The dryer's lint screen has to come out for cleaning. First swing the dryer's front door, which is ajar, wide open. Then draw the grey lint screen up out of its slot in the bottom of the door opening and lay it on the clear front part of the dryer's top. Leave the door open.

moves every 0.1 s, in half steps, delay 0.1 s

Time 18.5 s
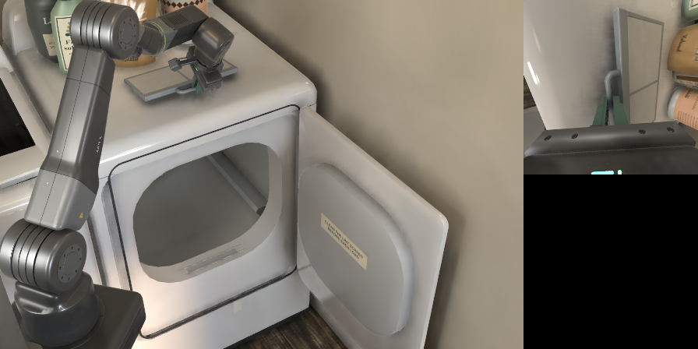C539 R449740638472585545456447573009e422647540

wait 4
R500498497
hold
hold
R500498497500500500513
hold
hold
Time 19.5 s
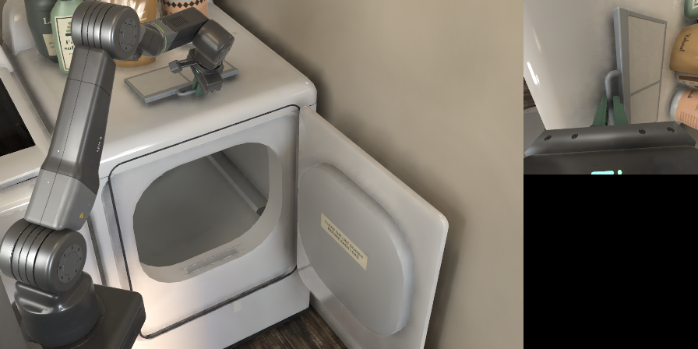C539 R450741638472585545456447573013e422647541

hold
R500492494
R504480490
R510466481501500499540
R512456476501500499540
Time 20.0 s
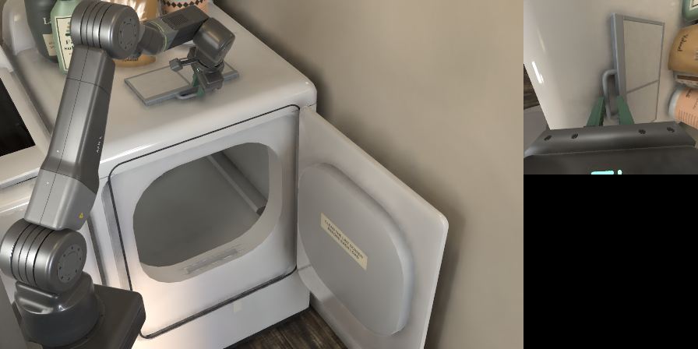C539 R450738637472585545456447573032e422646540

R515444467500500500540
R521430462500500500528
R525422457
R523424459
R517438466
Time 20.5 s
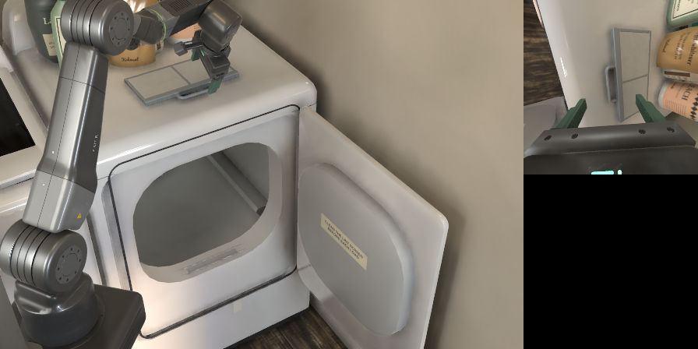C539 R456721628473585546456447572090e422639530

R512456476
R507474487
hold
hold
hold
